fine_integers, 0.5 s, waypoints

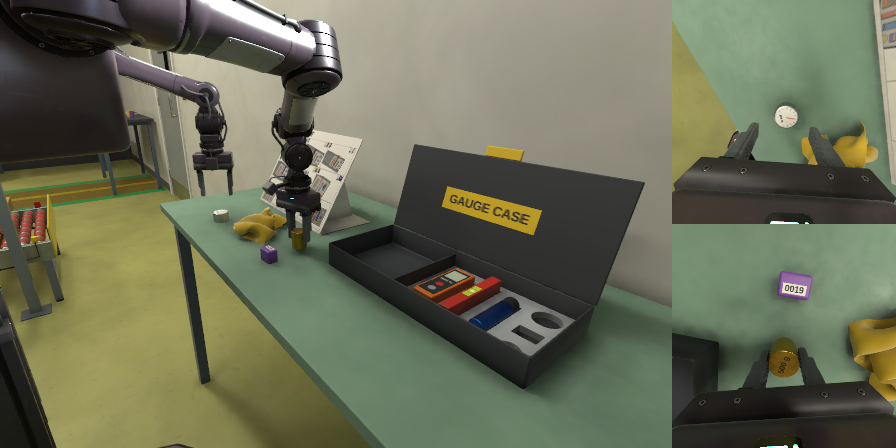R 518 7 865, 0 0 -100, -15 99 0, 39. L 483 361 917, 0 0 -100, 81 -59 -1, 71. Base. Camera -37 -673 1229, 67 66 -36, 70 -71 1
51834,723,86454,-2346,31302,22,3921,48316,36135,91681,-27980,-14166,21,7145,0,0,0

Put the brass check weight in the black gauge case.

51182,-11472,93712,-3328,31184,8,39,48228,36069,91709,-27971,-14159,5,7145,-1,7,1
